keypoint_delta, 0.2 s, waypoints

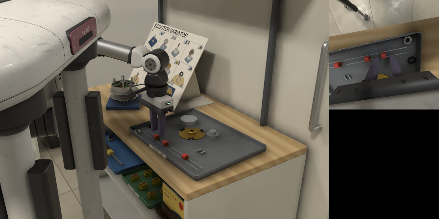R -28 518 1029, 1 100 0, -57 1 82, 30. Base. Camera 558, 0 40 92, 100 1 0

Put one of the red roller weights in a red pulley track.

R500509500500500500500500500 B500500500
